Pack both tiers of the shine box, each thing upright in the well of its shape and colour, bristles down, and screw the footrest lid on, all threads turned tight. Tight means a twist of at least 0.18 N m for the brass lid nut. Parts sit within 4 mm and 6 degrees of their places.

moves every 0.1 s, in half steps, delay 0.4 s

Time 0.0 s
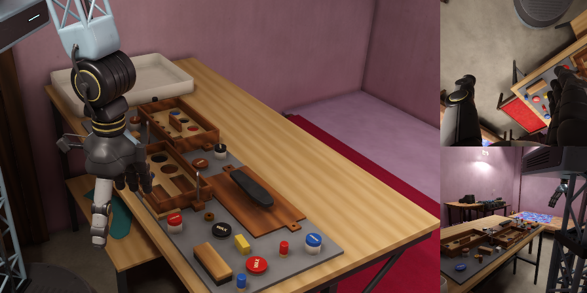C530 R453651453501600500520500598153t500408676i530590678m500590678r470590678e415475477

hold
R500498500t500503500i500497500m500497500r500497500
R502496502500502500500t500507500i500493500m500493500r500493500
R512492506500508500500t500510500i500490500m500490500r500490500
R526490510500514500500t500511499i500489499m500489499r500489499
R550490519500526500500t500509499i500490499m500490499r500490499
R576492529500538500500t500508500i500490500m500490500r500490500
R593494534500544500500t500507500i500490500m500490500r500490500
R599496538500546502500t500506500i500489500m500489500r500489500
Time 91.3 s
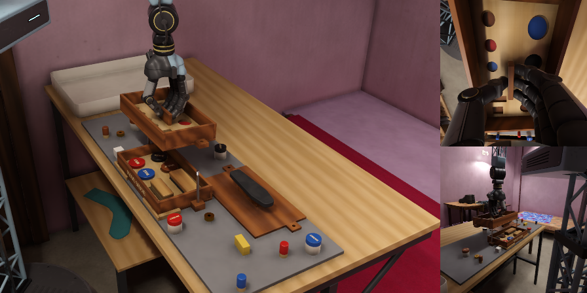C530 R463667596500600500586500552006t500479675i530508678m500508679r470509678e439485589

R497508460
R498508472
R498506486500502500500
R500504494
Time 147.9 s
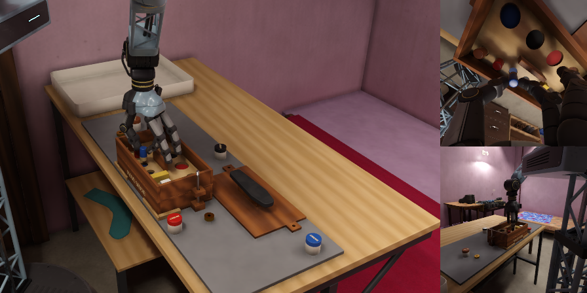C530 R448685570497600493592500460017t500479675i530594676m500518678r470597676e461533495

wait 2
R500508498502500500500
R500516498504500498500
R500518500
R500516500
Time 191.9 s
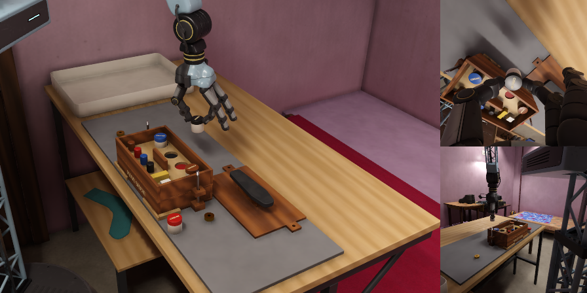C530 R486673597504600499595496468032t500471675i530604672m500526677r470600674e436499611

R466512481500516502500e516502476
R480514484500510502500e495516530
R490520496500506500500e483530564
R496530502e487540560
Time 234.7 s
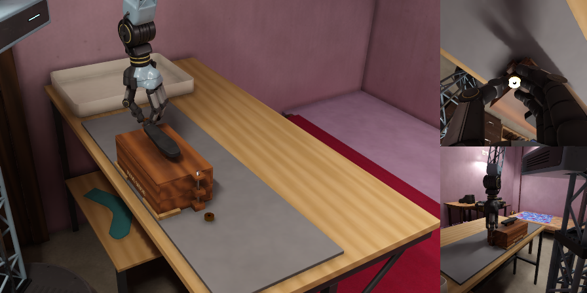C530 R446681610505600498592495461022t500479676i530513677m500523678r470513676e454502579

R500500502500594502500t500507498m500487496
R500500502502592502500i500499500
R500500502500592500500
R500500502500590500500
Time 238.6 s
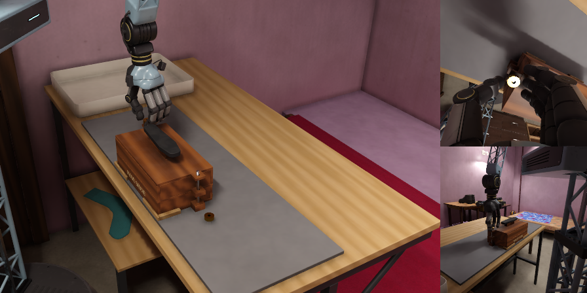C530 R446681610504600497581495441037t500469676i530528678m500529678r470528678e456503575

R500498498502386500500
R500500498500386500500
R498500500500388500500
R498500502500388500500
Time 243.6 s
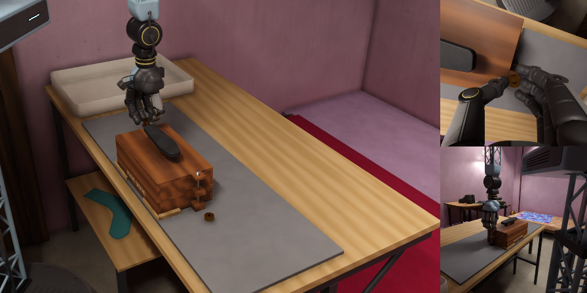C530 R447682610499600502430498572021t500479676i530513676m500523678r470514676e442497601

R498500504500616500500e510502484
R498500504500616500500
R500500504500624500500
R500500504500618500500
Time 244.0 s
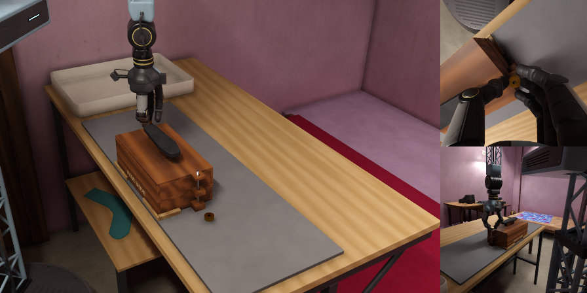C530 R446682610501600503510497599021t500479676i530513676m500523678r470514676e442497600

R500500504500614500500
R502500504500614500500e531510449
R502500504500610500500
R502500502502606500500
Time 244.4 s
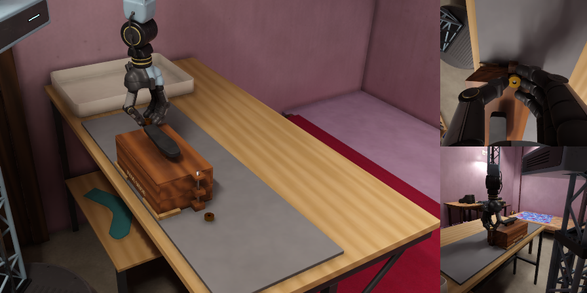C530 R446682610503600501589497546021t500479676i530513676m500523678r470514676e444497597

R502500502502602500500
R502500502500598500500t500510496
R502500500500594500500
R502500500500592500500
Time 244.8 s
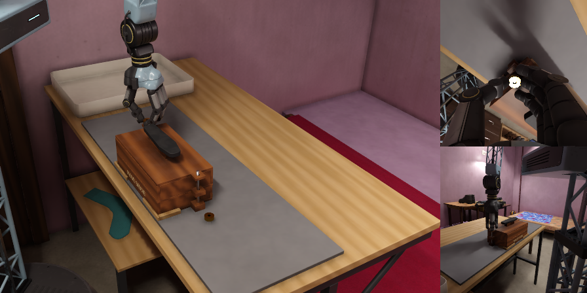C530 R446682610502600498593497463021t500479676i530513676m500523679r470514676e450499588

R502500500502592500500
R502500498502590500500e510506480
R500500498500588502500
R500500498500588502500
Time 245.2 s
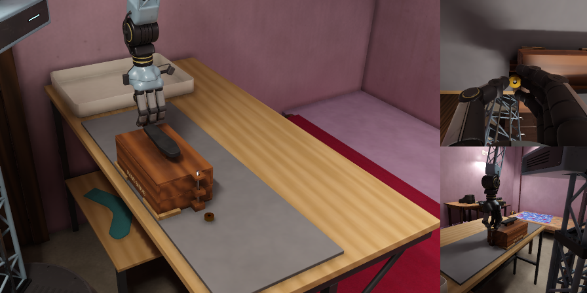C530 R446682610502600497549497413021t500479675i530513676m500524679r470514676e455502578

R500500498500586500500
R500500498500584500500
R498500498500562500500
R498500498500526500500
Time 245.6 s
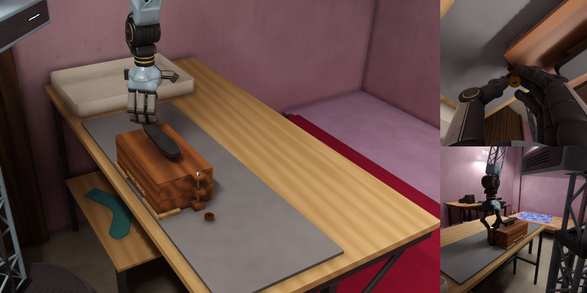C530 R446682610499600497474497404021t500479675i530513676m500524679r470514676e457504573

hold
hold
Rt500508497m500491497
Rt500502499m500497499
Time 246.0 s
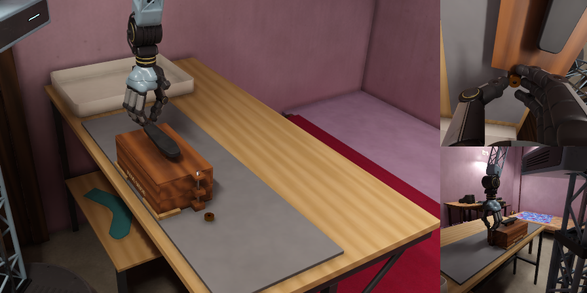C530 R446682610498600498424497435021t500479676i530513676m500523679r470514676e459505570

Rt500499500m500501500
Ri500501500r500501500
Ri500502500m500501500r500502500
R500500500500500500500t500499500m500502500
Rt500497500i500504500m500504500r500504500
Rt500492500i500510501m500506500r500510501
Rt500492500i500512502r500511502
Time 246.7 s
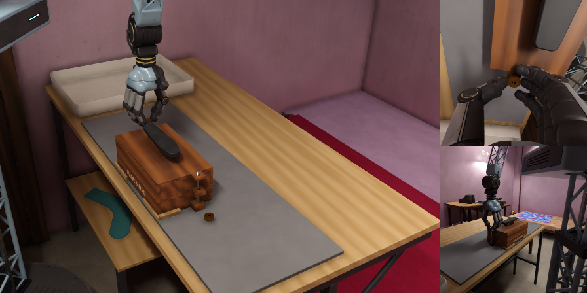C530 R446682610498600498423497436025t500477676i530513676m500524679r470514676e459505570

Rt500495500i500510502m500501500r500510502
Ri500506502
Ri500503501
R500498500500492500500i500502500m500499499
R498498500500460500500
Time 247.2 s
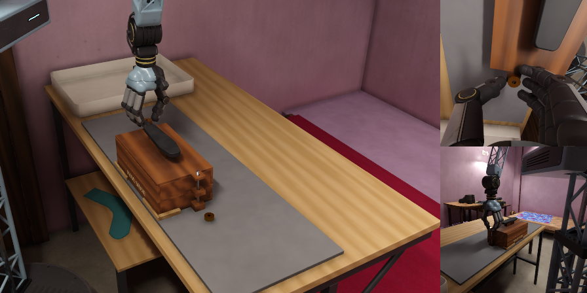C530 R446682610498600498423497436035t500471676i530522676m500530679r470522676e459505570

R498498498500430500500i500501500
R498498498502418500500
R498496500502416500500
R500496500500414500500
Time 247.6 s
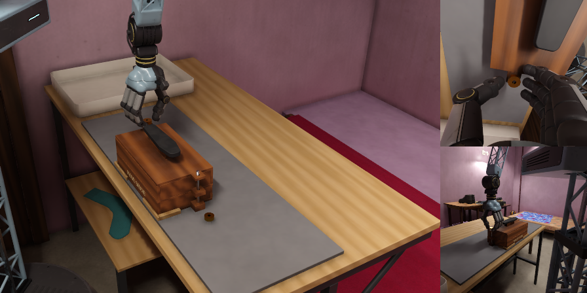C530 R446682610498600498425497434037t500469676i530527678m500529679r470528678e459505570

R500498500500412498500e488490524
R500500498500410498500
R498500498500410500500
R500500498500408500500
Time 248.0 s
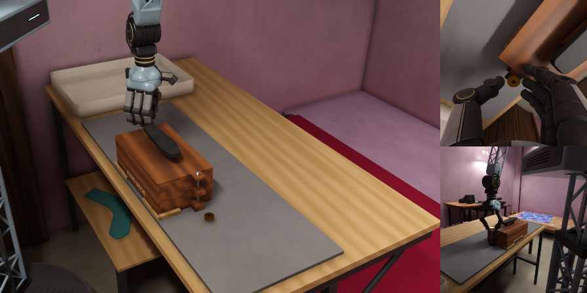C530 R446681610499600498473498404036t500469676i530528678m500528678r470528678e458504572

R500498500500406500500
R500498500500404500500
R500500502500402500500
R500500500500398500500
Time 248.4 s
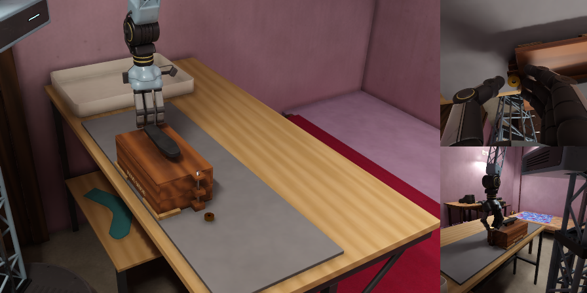C530 R446681610501600498540497408036t500469676i530528678m500528678r470528678e455502577

R500500500500392500500
R500498500500388500500
R500498500500386500500r500501500
R500500500500386500500
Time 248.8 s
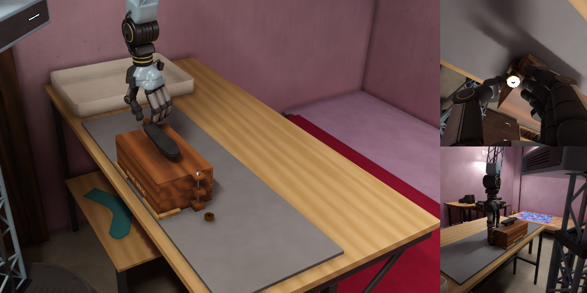C530 R446681610502600499587497451036t500469676i530528678m500528678r470528678e451499585

R500500498500386500500
R500500498500388500500
R498500500502388500500
R500500500502386500500
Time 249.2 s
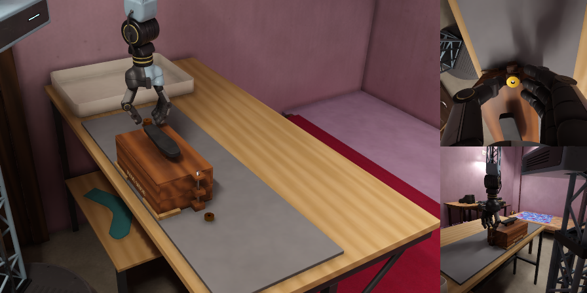C530 R446681610502600501590498543036t500469676i530528678m500528678r470528678e444497596

R500500498500386500500
R498500500500388500500
R498500502500388500500
R500500498500388500500
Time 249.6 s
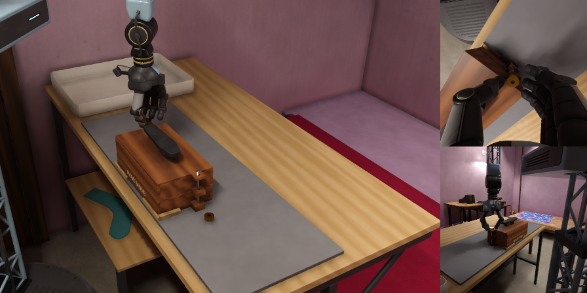C530 R446681611500600503525497597036t500469676i530528678m500528678r470529678e442497599

R500500498500386500500
R502500500500386500500
R502502500500388500500
R502502500500388500500
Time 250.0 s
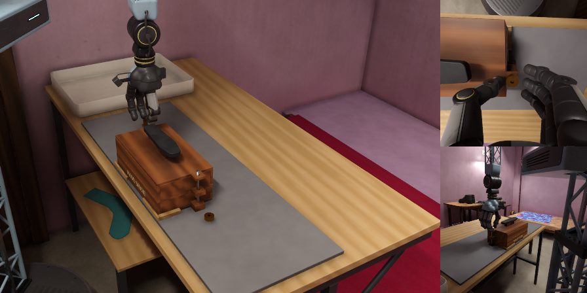C530 R446681611498600502441497581036t500469676i530528678m500528678r470529678e441497601

R502502500502388500500
R500502500502414500500
R500502500500460500500
hold
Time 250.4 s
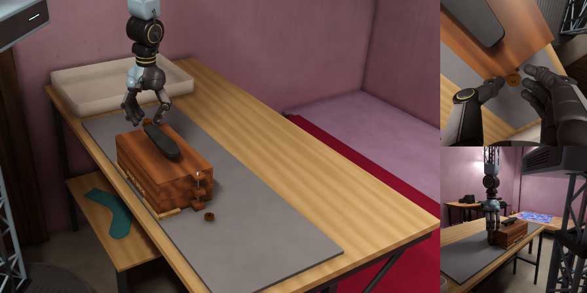C530 R446681611497600500402497517036t500469676i530528678m500528678r470529678e441497602

R500500500500500500500
hold
hold
hold
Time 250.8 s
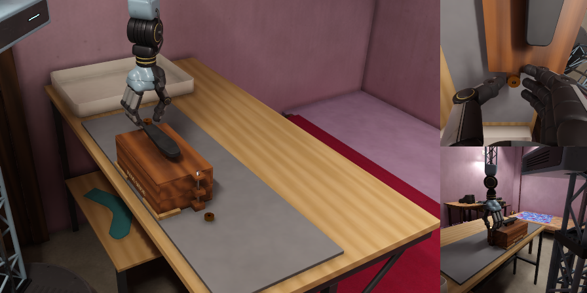C530 R446682611497600499415497448036t500469676i530528678m500528678r470529678e441497603

Rt500504500i500497500m500497500r500497500
Rt500507500i500493500m500494500r500494500
Rt500510500i500490500m500490500r500491500
Rt500505500i500495500m500496500r500496500
Rt500505500i500495500m500501500r500496500
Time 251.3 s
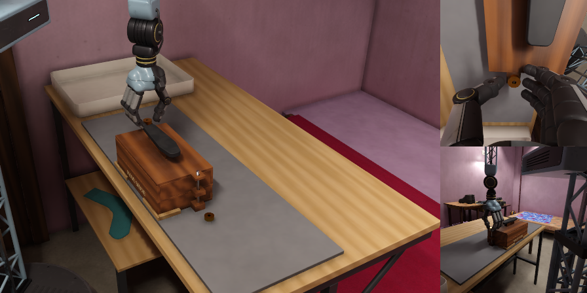C530 R446682611497600499415497447036t500469676i530528678m500528678r470529678e441498603

Rt500501499i500499500m500498499r500501500
Rt500506498i500497499m500495499r500498500
Rt500510496i500496498m500491498r500496499
Rt500514495i500494498m500490498r500494498
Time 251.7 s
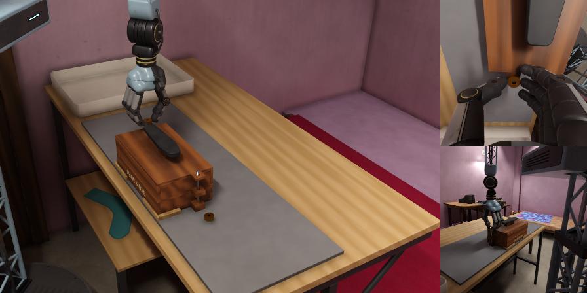C530 R446682611497600499415497448025t500476676i530520678m500524679r470522678e441498603

Rm500491497
R498498498500526500500m500490497r500497499
R498498498500574500500m500489497r500498500
R498500496500606500500i500499500
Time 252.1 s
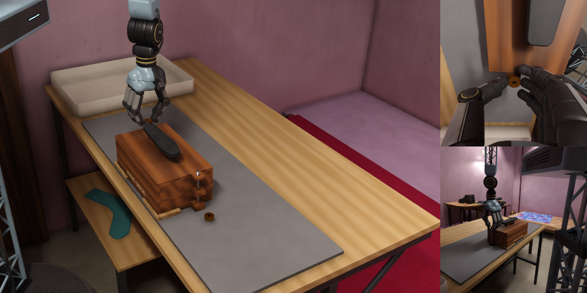C530 R446682611497600499415497448024t500477676i530518677m500524678r470520678e441498603

R496500496500614500500
R496498498498616500500
R496498498498616500500
R496500500500616500500
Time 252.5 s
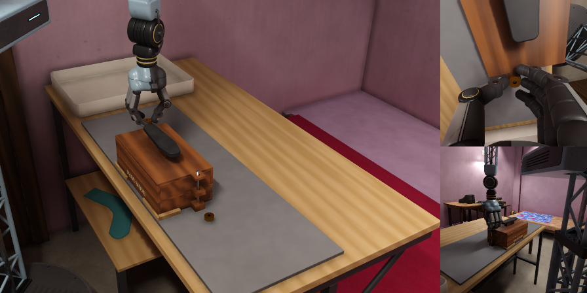C530 R447682611497600500402497481022t500479675i530513676m500524678r470515676e441498602

R496500500500616500500m500489497
R494498500500616500500
R494500502498616500500
R496500502498616500500
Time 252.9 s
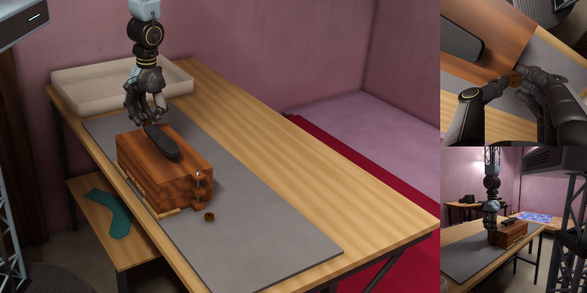C530 R447682610498600501416497554022t500479675i530513676m500524678r470515676e442497601

R496498504500616500500
R498498504500616500500
R500500504500616500500e510500486
R500500504500616500500t500513496i500499500m500489497r500499500
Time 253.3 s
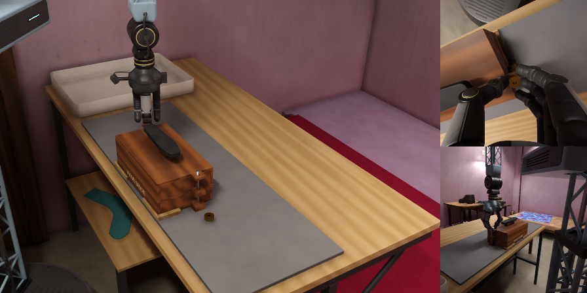C530 R446682610500600502499498600022t500479675i530513676m500524678r470515676e442497601

R500498504500622500500
R500498502500618500500
R502500504500616500500t500512496e521506466
R502500502500616500500t500510496i500501500r500501500
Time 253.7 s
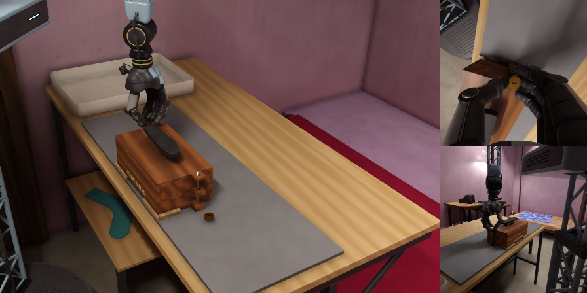C530 R446682610502600502574498567022t500479675i530513676m500524678r470515676e443498599

R502500500500612500500t500508497m500490497
R502500500500608500500t500507497i500502500m500491497r500502500
R502500500500604500500m500490497
R502500500500600502500
